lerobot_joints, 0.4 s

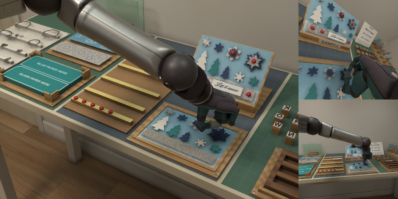R joints 36 96 -72 70 129 55 -75, 334 -607 30, 2 -2 -100, 63 -78 3, 13, tips 17 26 106, 18 65 108, 6 44 66, -10 41 59, -22 41 53. Torso joints 812. Base. Camera -425 -612 644, 80 18 -58, 21 -98 -2
{"j1.pos": 36.1, "j2.pos": 95.7, "j3.pos": -72.1, "j4.pos": 70.1, "j5.pos": 129.3, "j6.pos": 54.5, "j7.pos": -75.0, "grip.pos": 14, "thumb_x.pos": 17.4, "thumb_y.pos": 26.4, "thumb_z.pos": 106.3, "index_x.pos": 18.0, "index_y.pos": 64.9, "index_z.pos": 107.7, "middle_x.pos": 6.5, "middle_y.pos": 44.3, "middle_z.pos": 66.1, "ring_x.pos": -9.6, "ring_y.pos": 41.4, "ring_z.pos": 58.8, "little_x.pos": -21.8, "little_y.pos": 41.2, "little_z.pos": 52.9, "t1.pos": 812.3, "forward.pos": 0.0, "left.pos": 0.0, "turn_left.pos": 0.0}

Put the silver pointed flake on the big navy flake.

{"j1.pos": 38.1, "j2.pos": 96.6, "j3.pos": -72.1, "j4.pos": 66.7, "j5.pos": 129.5, "j6.pos": 53.2, "j7.pos": -74.4, "grip.pos": 10, "thumb_x.pos": 17.1, "thumb_y.pos": 27.3, "thumb_z.pos": 105.5, "index_x.pos": 18.6, "index_y.pos": 60.7, "index_z.pos": 106.2, "middle_x.pos": 6.5, "middle_y.pos": 44.3, "middle_z.pos": 67.1, "ring_x.pos": -9.7, "ring_y.pos": 41.5, "ring_z.pos": 58.8, "little_x.pos": -20.8, "little_y.pos": 40.2, "little_z.pos": 53.9, "t1.pos": 812.1, "forward.pos": -0.2, "left.pos": 0.1, "turn_left.pos": 0.0}
